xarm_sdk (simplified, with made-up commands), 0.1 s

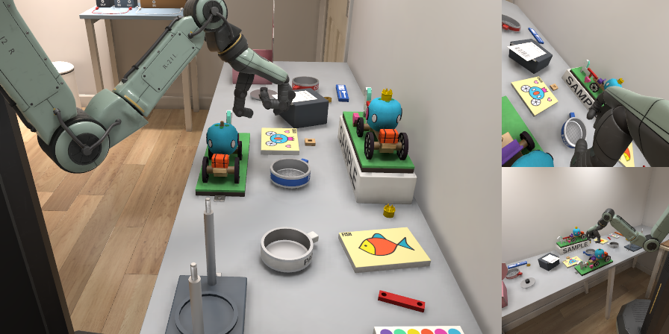R 231 523 155, 5 -4 -100, 60 80 0, 28, tips 22 23 130, 22 87 131, 8 52 90, -13 48 80. Base. Camera 802 -231 558, -55 68 -49, 78 63 0
arm.set_servo_cartesian([230.7, 523.4, 154.8, 179.9, 3.6, 143.1])
arm.set_gripper_position(206)
arm.move_thumb(22.2, 22.8, 130.1)
arm.move_index(22.2, 87.5, 131.1)
arm.move_middle(7.9, 52.2, 90.1)
arm.move_ring(-13.4, 48.4, 79.6)
base.move(0.0, 0.0, 0.0)

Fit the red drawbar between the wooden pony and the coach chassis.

arm.set_servo_cartesian([278.2, 503.5, 146.7, 179.9, 5.2, 149.6])
arm.set_gripper_position(118)
arm.move_thumb(22.2, 32.8, 128.1)
arm.move_index(22.7, 81.2, 129.9)
arm.move_middle(7.7, 52.0, 90.1)
arm.move_ring(-13.4, 48.1, 79.0)
